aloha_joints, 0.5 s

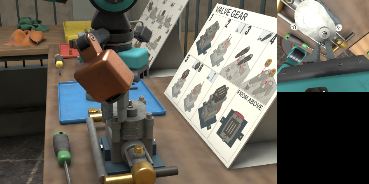R joints 3 -18 119 0 79 123, 470 -19 116, 0 0 -100, 81 -58 0, 17. Camera 395 -604 373, 19 92 -35, 98 -20 0
[0.046, -0.312, 2.074, 0.000, 1.375, 2.148, 0.16]

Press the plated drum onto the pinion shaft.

[-0.055, -0.317, 1.993, -0.001, 1.462, 2.249, 0.52]
